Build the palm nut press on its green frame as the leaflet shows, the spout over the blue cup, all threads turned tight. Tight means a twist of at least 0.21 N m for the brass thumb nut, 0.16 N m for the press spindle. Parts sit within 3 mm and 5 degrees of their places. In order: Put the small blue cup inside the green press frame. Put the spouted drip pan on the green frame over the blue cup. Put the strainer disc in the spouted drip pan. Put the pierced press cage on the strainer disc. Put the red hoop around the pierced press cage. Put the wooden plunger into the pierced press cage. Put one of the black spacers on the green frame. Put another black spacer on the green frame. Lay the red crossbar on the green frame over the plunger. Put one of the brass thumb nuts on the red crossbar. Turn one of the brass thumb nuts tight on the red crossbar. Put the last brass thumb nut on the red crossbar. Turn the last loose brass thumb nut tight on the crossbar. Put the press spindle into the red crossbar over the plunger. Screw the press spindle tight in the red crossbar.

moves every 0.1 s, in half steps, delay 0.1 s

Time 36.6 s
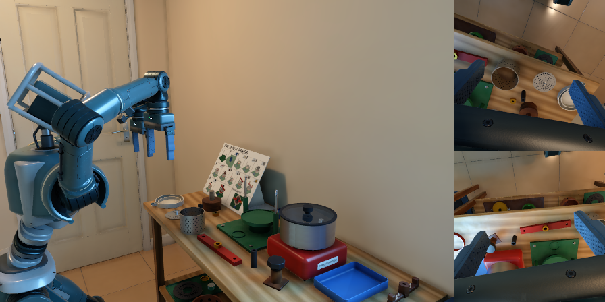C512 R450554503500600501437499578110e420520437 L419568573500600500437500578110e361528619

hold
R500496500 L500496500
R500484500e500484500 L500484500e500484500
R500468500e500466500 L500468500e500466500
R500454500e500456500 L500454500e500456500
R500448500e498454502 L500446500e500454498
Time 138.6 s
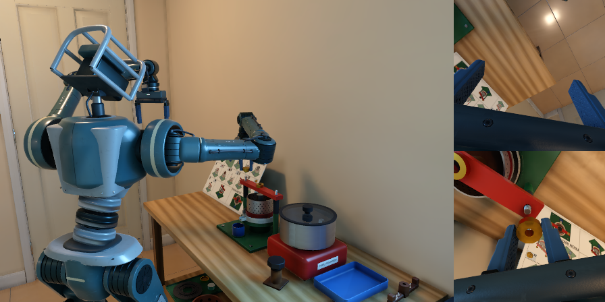C512 R521596606499600499403499524031e530558535 L425542596500600500403500526110e351502599

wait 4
R500502500
hold
hold
hold
R495508489
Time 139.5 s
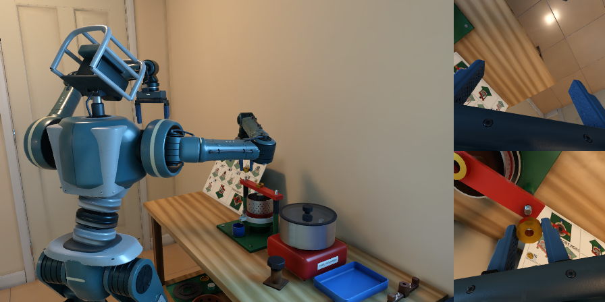C512 R521597606499600499403499524031e530558535 L425542596500600500403500526110e351502599

R493516479
R496518482
R498516492
R500514500
R500514500
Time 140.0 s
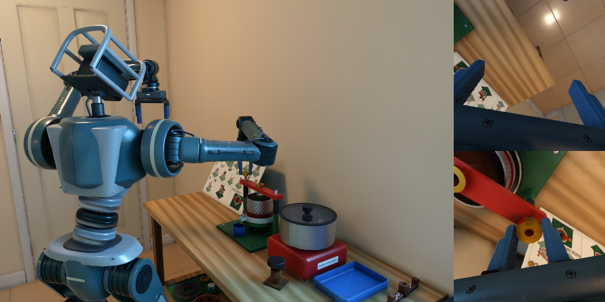C512 R520601603499600499403499524031e531559532 L425542596500600500403500526110e351502599

R500512500
R500508500502500500500
R500504500
hold
hold
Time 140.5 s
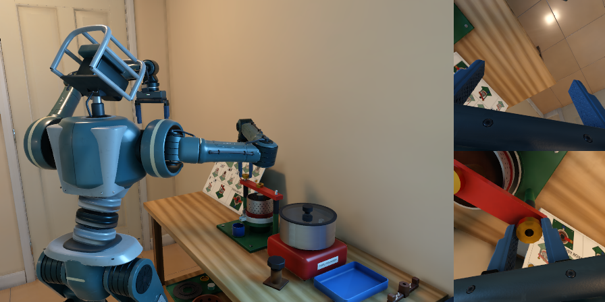C512 R520603603499600500403499525031e531560531 L425542596500600500403500526110e351502599

R500506500
R500512500500508500500
R500510500500546500500
R500504500500586500500
R500504500500606500500
R500504500500612500500e500500500
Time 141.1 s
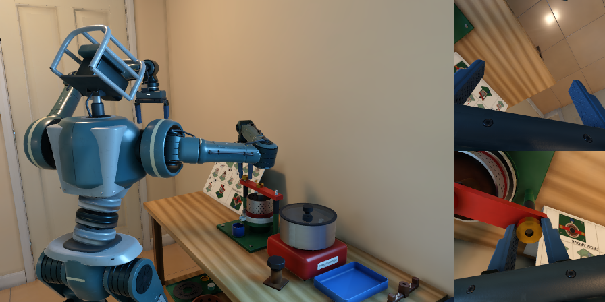C512 R520604603499600500421499561031e531561531 L425542596500600500403500526110e351502599

R500504500500612502500
R500504500500612502500
R500502500500612500500
R500502500500612500500
R500502500500610500500e500500500
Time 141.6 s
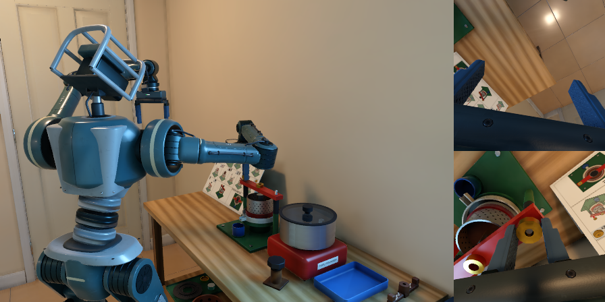C512 R520604603499600500511500599031e530562531 L425542596500600500403500526110e351502600

R500502500500612500500
R500502500500612500500
R500502500500602500500
R500502500500566502500
R500502500500526500500
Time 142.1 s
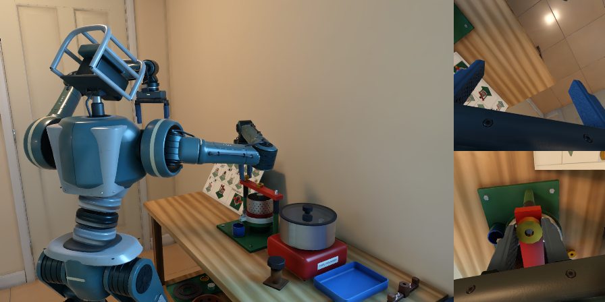C512 R520604603499600499588501548031e530563531 L425542596500600500403500526110e351502600

hold
hold
R500504502500486500510
R500504502500468500508e502490500
R500502500500434500500
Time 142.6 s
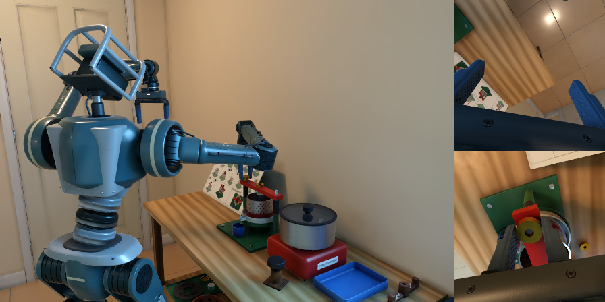C512 R520605603499600499587501549036e530562531 L425542596500600500403500526110e351502600

R502498500500406500500
R500498500500392500500
R500500500500390500500
R500500500500390500500
R500500500500390500500
